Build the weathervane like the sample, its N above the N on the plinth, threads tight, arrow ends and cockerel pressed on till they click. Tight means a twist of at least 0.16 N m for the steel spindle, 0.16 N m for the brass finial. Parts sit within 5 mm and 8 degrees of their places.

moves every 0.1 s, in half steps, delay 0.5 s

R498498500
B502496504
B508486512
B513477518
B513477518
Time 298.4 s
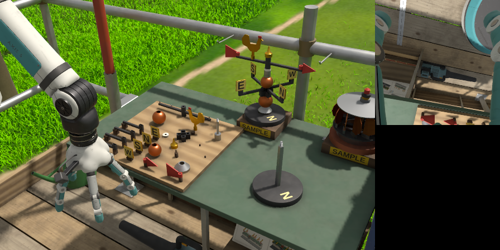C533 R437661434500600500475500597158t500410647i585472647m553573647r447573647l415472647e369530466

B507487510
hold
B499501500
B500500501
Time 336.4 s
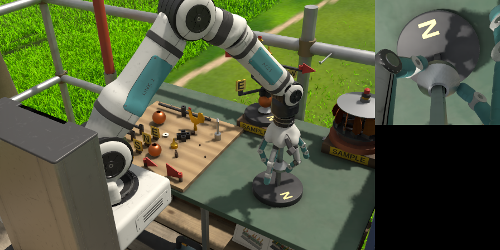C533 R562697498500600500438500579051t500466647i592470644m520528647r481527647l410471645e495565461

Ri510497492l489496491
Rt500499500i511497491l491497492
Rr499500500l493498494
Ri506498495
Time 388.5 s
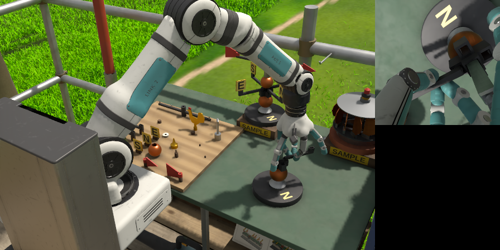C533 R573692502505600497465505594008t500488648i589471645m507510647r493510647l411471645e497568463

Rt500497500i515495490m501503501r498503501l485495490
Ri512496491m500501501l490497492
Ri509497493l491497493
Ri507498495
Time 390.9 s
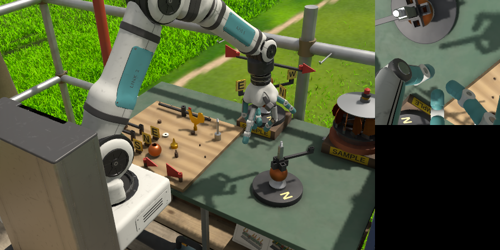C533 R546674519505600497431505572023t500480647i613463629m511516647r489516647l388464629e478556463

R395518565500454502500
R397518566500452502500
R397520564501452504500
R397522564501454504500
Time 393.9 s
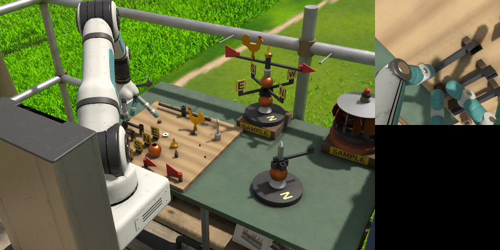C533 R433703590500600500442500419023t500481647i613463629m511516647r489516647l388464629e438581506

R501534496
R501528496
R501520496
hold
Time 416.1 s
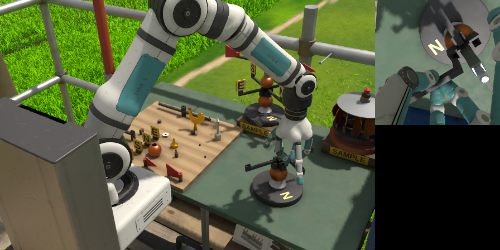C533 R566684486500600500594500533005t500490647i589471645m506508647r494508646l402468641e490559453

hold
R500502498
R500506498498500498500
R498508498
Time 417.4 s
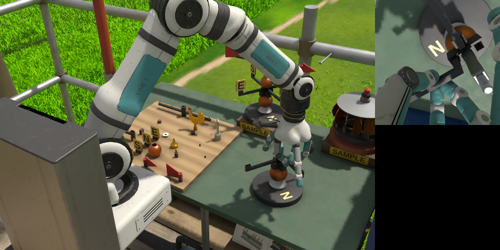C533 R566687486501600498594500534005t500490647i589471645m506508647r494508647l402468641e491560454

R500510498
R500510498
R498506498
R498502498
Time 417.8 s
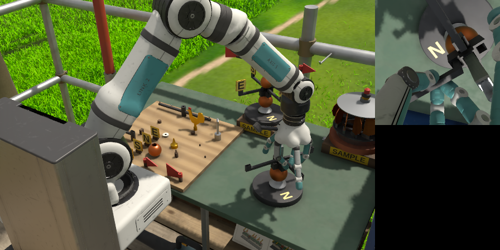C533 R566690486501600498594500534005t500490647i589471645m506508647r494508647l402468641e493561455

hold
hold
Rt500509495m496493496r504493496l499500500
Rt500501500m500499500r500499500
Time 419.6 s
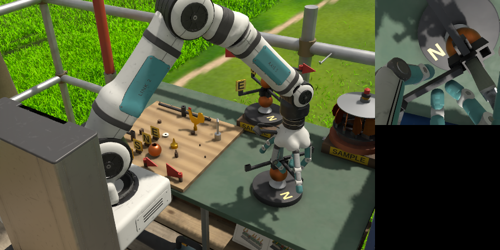C533 R566692486501600498594500534022t500480646i603467637m511515647r489515647l395466637e494562455

Ri502499498l496499496
R498490498
R498474498i503499497
R500450498
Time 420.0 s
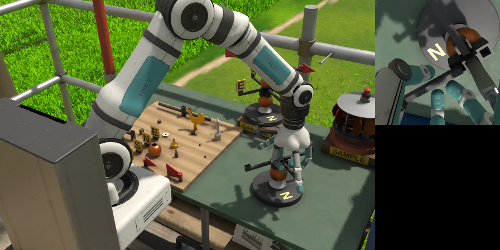C533 R566692486501600498594500534022t500481646i611464631m511515647r489515647l391465633e494562455

R500424498
R491414504
R478418513500498500500
R455432530500494500500
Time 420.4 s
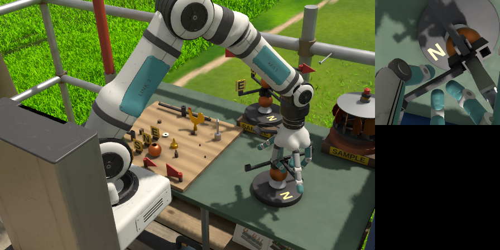C533 R566691486501600498594500534022t500481646i610464632m511515647r489515647l391465633e493562455

R428448547500490500500
R407466562500488502500
R398484568500488502500
R396496568500488502500
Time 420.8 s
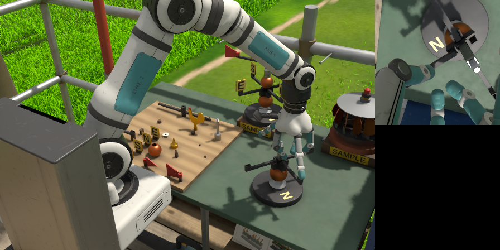C533 R564675487501600499594499534022t500481646i611464631m511515647r489515647l392465633e484555451

R396504568500486502500
R398508568500486502500
R398514568500486502500
R398516568502488502500
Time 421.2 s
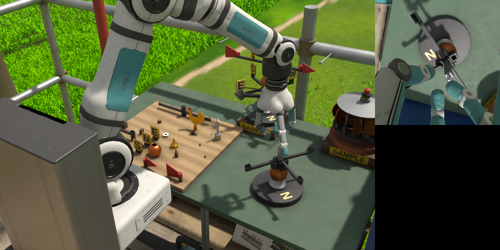C533 R548665498501600499591499541022t500481646i611464631m511516647r489515647l392465633e471550451

R398520570502488502500
R398522568502486502500
R398524568500486502500
R400526568500488502500
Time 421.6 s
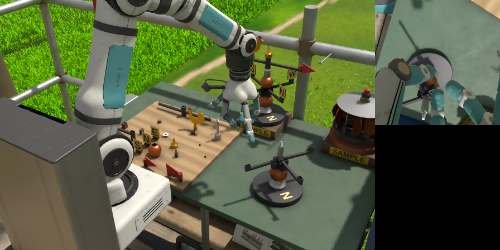C533 R526666513501600498587500550022t500481646i611464631m511516647r489515647l392465633e463548453

R402528567502488502500
R402530567502488502500
R400530568502488502500
R402532567502488502500
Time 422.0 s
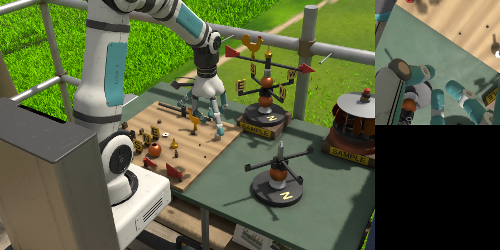C533 R506670526501600499582500557022t500481646i611464631m511516647r489515647l392465633e459548456

R402534567502486502500
R402536567502486502500
R403538565502488502500
R405540564501488504500
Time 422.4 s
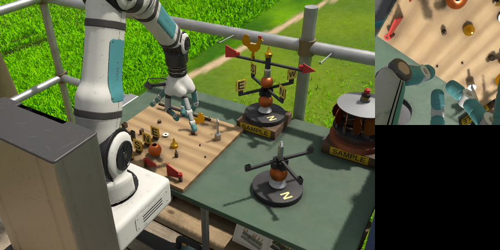C533 R484676541501600499576500565022t500481646i611464631m511516647r489515647l392465633e455550465

R405542564501488504500
R407544564502488502500
R412544559502488502500
R425542550502490502500
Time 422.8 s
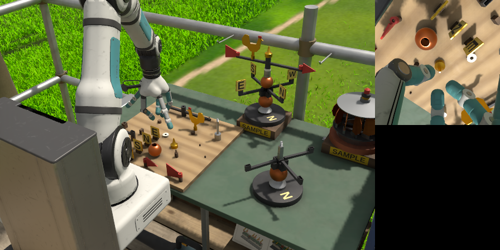C533 R462683556501600499569500572022t500481646i611464631m511516647r489515647l392465633e450556477

R443538538502492502500
R461532527
R479526515502498500500
R491518504
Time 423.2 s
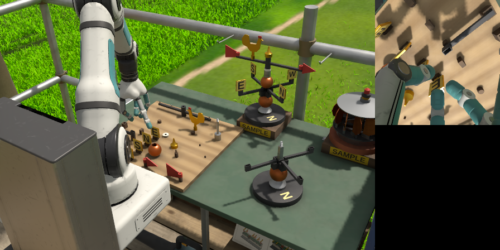C533 R438694572500600499562500579022t500481646i611464631m511516647r489515647l392465633e440568494

hold
R500500498
hold
hold
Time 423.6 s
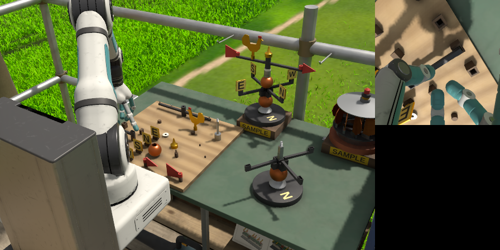C533 R427701580500600499558500581022t500481646i611464631m511516647r489515647l392465633e436574500

hold
hold
R503498495
hold
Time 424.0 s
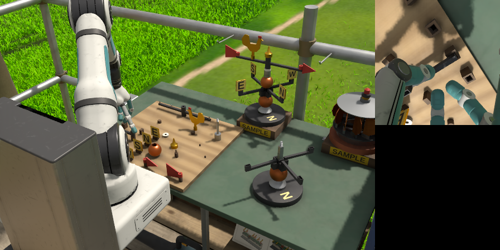C533 R425704581500600500558500582022t500481646i611464631m511516647r489515647l392465633e435576501

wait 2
R502510498
R502524498
R500534498
R500534498
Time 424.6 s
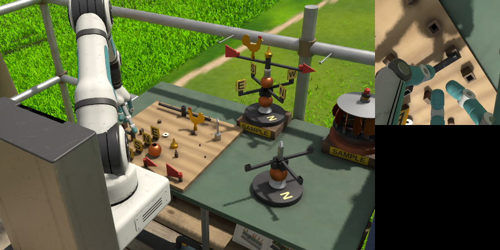C533 R426704580500600500558500582022t500481646i611464631m511516647r489515647l392465633e435576501

R499528496
R501516496
R502508498
hold
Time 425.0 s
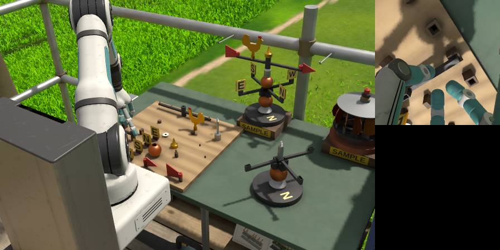C533 R426708581500600500558500582022t500481646i611464631m511516647r489515647l392465633e435578503

hold
hold
Rt500503500m498497500r502497500l496498496
Rt500504500m497496500r503496500
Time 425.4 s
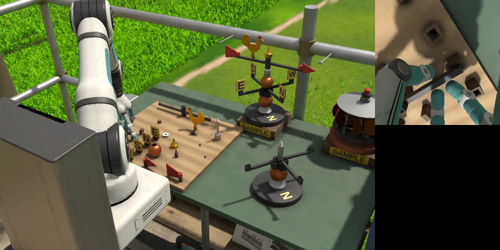C533 R426713580500600500558500582022t500481646i611464631m511516647r489515647l392465633e435581505

Rt500504500m497496500r503496500
Rt500504500m497495500r503495500
Rt500504500m497495500r503495500
Rt500504501m497495500r503495500
Rt500503500m496495499r504495499
Rt500503498i501500499m497497498r503497498
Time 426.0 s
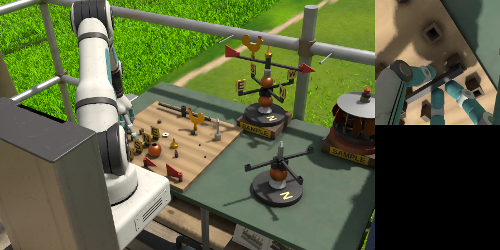C533 R426713581500600500558500582018t500484646i611464631m510514647r490514647l391465633e435581505

Rt500509494i499500501m494493494r506493494l499500499
Rt500515489i496501503m491489490r509489490l502501502
Rt500516489i494502505m491488490r509488490l505502504
Rt500516490i494502505r509488491l506502505
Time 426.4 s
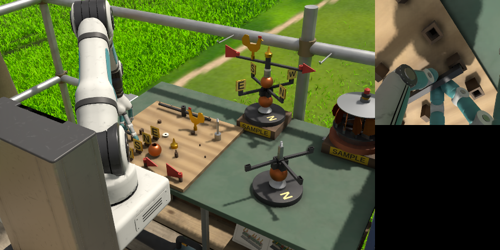C533 R426713581500600500558500582008t500487647i611464631m507509648r493509648l390464632e435581505

Rt500515491i494502505l506502504
Ri494502505l506502504
hold
R499488496l506502504
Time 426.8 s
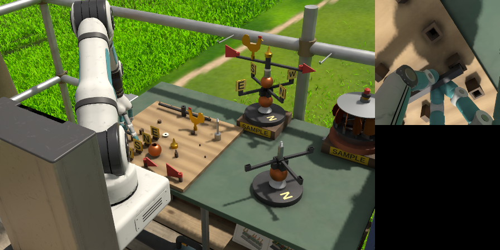C533 R426713581500600500558500582004t500489646i607465634m506508646r494508646l393465635e435581505

R499472496
R500458498
R502448498
R513446491500494500500
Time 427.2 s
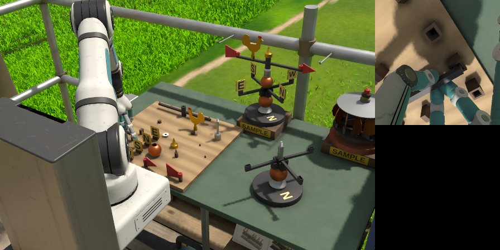C533 R426713581500600500558500582004t500489646i601467639m506508646r494508646l400468640e435581505

R530450479500482500500
R554452466500468500500
R580450453500456500500
R595450446498448500500
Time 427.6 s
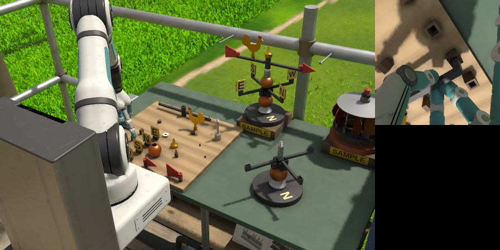C533 R426705581500600500558500582004t500489646i600467640m506508646r494508646l405469643e435576501

R602452440498444500500
R604456440500442500500
R606460439500442500500
R606462437500442498500
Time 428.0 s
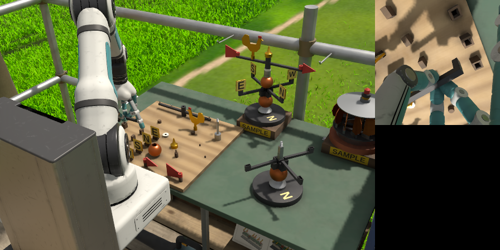C533 R437694574500600501538499592004t500489646i600467640m506508646r494508646l405469643e441567493

R606464437500440498500
R606464437498440498500
R608466437498440498500
R608466439500440500500
